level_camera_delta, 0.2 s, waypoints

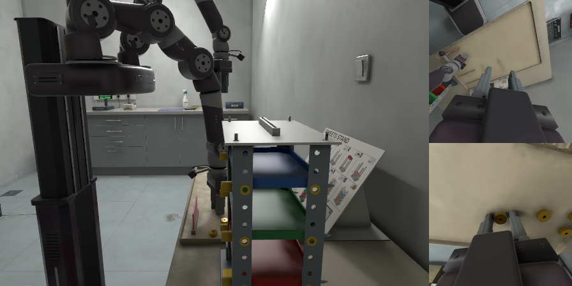R 7 424 935, -1 100 0, 34 1 -94, 39. L 29 25 1230, 0 100 0, 58 0 81, 39. Base. Camera 444, 0 20 98, 100 1 0

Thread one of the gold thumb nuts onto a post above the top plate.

R501501500500500499500 L500500500 B500500500
